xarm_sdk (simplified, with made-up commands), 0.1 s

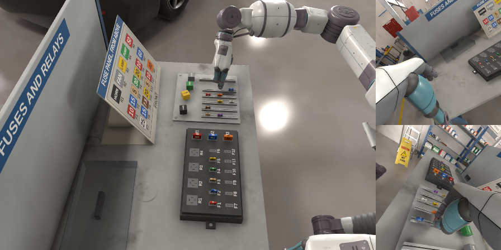R 629 -514 45, 2 10 -99, 26 96 10, 0, tips 22 48 153, 25 68 155, 9 56 78. L 501 247 288, 0 0 -100, -100 0 0, 119, tips 22 14 152, 30 -130 154, 6 -130 154. Camera 740 411 905, 1 -63 -77, -100 -4 1
right.set_servo_cartesian([628.7, -514.1, 45.5, 174.3, -0.2, 165.0])
right.set_gripper_position(0)
right.move_thumb(21.8, 47.6, 152.6)
right.move_index(24.6, 68.0, 154.9)
right.move_middle(8.8, 55.7, 78.2)
left.set_servo_cartesian([501.5, 247.3, 287.8, -180.0, 0.0, -90.0])
left.set_gripper_position(850)
left.move_thumb(21.5, 13.6, 151.9)
left.move_index(29.9, -129.6, 153.6)
left.move_middle(5.8, -130.1, 154.5)

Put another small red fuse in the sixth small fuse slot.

right.set_servo_cartesian([628.8, -514.3, 36.5, 174.4, 0.0, 164.9])
right.move_thumb(23.3, 55.6, 150.6)
right.move_index(25.7, 58.9, 151.8)
right.move_middle(8.8, 55.8, 78.1)
left.set_servo_cartesian([501.3, 247.4, 287.9, -180.0, 0.0, -90.0])
